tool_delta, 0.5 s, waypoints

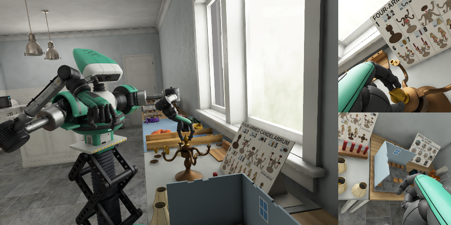R -244 154 746, 0 100 1, 93 1 -38, 40, tips 15 9 117, 15 85 118, 6 43 74, -10 40 66, -22 39 59. L 62 320 1107, 0 100 0, -95 0 -32, 24, tips 14 -27 125, 24 -66 126, 7 -67 125, -10 -41 66, -21 -39 59. Base. Camera 538, -1 16 99, 100 8 0

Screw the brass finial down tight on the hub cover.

R500500500500500500501t500500500i500499500m500501500r500500500l500500500 L499500501499500588483t502485496i499510498m499507498r500500494l501500496 B500500500
